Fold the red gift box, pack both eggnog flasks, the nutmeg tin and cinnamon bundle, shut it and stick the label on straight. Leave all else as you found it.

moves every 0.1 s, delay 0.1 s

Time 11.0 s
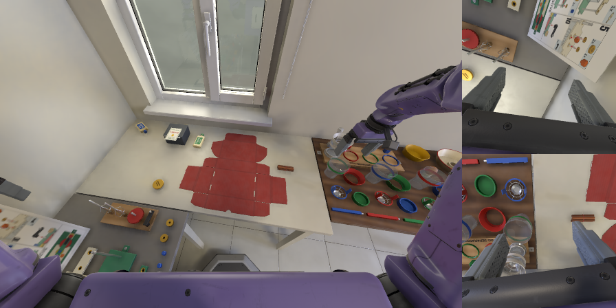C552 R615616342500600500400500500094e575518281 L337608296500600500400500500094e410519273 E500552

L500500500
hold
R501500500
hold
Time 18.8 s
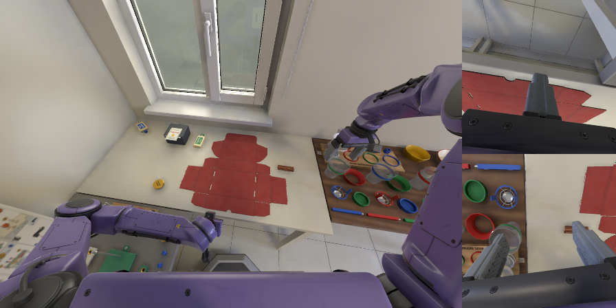C552 R606625341499600490400498494094e576521284 L483671296507591540401500516000e396611281 E500552

R442554486484488503500e504528524
R435557482483487503500e505532525
R429558478483485503500e506537526
R424557474484485504500e506541526
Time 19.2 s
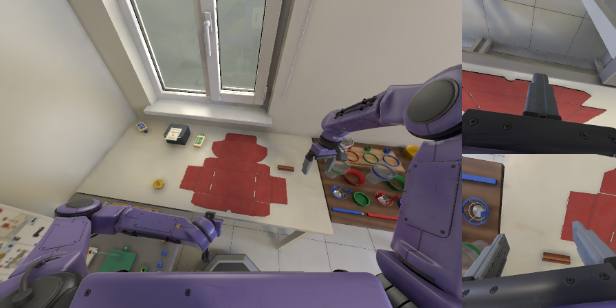C552 R588643336499596472402493481094e577529292 L483671296507591540401500516000e396611281 E500552

R420554472486484504500e507544524
R417550470489485505500e507547522
R414544471492486506500e508551520
R413537473495488508500e508553517
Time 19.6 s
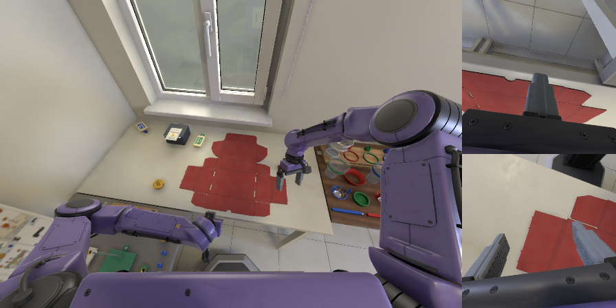C552 R562660327501590457407485466094e578543300 L483671296507591540401500516000e396611281 E500552

R413529477498491509500e509553513
R415521483502494510500e510553509
R418512490505498511500e510554506
R423505498507503512500e513554502
